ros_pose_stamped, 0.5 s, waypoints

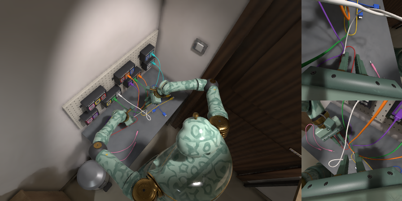R 475 -132 995, 25 44 -86, 87 -50 0, 20. L 474 -14 854, -8 -50 -86, -99 13 1, 20. Base. Camera 103 288 2103, 29 -36 -89, -63 -77 11
right_pose: {position: {x: 0.4754, y: -0.1322, z: 0.9947}, orientation: {x: -0.835, y: -0.484, z: -0.226, w: 0.130}}
right_gripper: {position: 0.0201}
left_pose: {position: {x: 0.4736, y: -0.0139, z: 0.8536}, orientation: {x: 0.637, y: -0.725, z: 0.167, w: 0.202}}
left_gripper: {position: 0.0199}
base: {forward: 0.0000, left: 0.0000, turn_left: 0.000}

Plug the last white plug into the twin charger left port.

right_pose: {position: {x: 0.4754, y: -0.1319, z: 0.9945}, orientation: {x: -0.836, y: -0.484, z: -0.224, w: 0.130}}
left_pose: {position: {x: 0.4995, y: -0.0047, z: 0.8466}, orientation: {x: 0.638, y: -0.724, z: 0.170, w: 0.198}}
base: {forward: 0.0001, left: 0.0000, turn_left: 0.000}
